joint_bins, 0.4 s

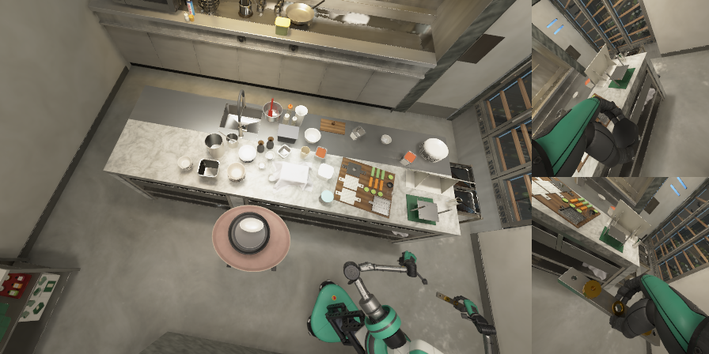R joints 87 38 -74 96 73 -72 27, 531 -58 328, -1 -1 -100, 85 52 -1, 26, tips 15 27 125, 23 68 125, 6 68 125, -10 43 56, -22 42 50. L joints 7 91 18 125 81 -82 42, 403 344 386, 1 -1 -100, -99 -12 -1, 48, tips 15 -13 124, 24 -76 126, 6 -75 126, -10 -43 55, -22 -42 51. Torso joints 449. Base. Camera -451 872 1925, 24 28 -93, 83 -55 5

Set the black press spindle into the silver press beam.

119 93 130 79 153 144 52 29 128 128 128 128 128 128 128 128 128 128 128 128 128 128 128 104 65 189 122 102 79 73 88 128 128 128 128 128 128 128 128 128 128 128 128 128 128 128 129 128 128 128
